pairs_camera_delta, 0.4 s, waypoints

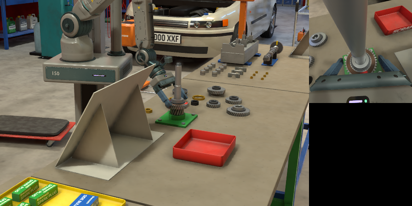R 90 -10 1802, 56 81 -17, -58 24 -78, 109. Base. Camera 1420, 1 -95 -30

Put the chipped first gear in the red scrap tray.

position x=+3 y=+3 z=-1 | base forward=+0 left=+0 turn_left=+0.0
